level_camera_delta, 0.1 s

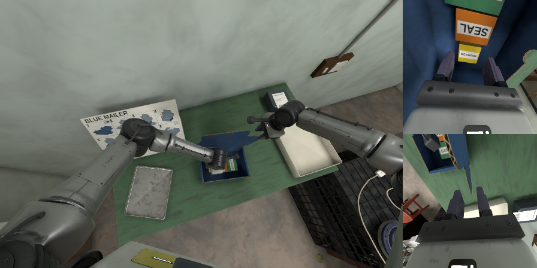R 260 643 252, -22 97 -4, -13 1 99, 28. L 67 824 141, 0 100 0, 12 0 -99, 59. Base. Head 13 69. Camera 882, 0 93 36, 100 0 0

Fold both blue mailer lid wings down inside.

R500500500 L488455494500500499469 B500500500
